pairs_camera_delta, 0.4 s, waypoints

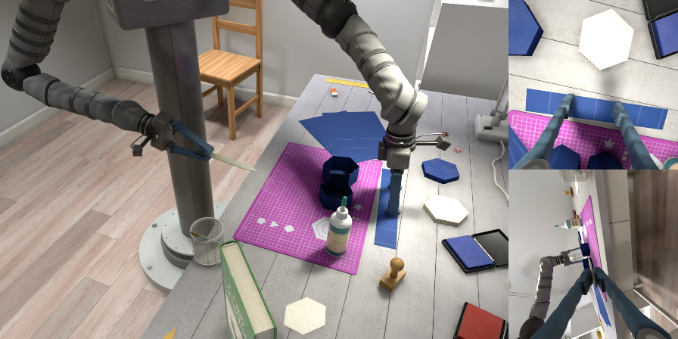R -125 -44 1037, 90 43 -13, -24 70 67, 4. L 349 67 969, 13 81 57, -32 58 -75, 79. Camera 667, -1 -79 -61

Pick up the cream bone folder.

R: position x=-1 y=-2 z=+4 rotation rx=-0.2 ry=-0.2 rz=-0.5 grip=-4 | L: position x=+1 y=+2 z=+2 rotation rx=+0.0 ry=+0.1 rz=-0.1 grip=-1
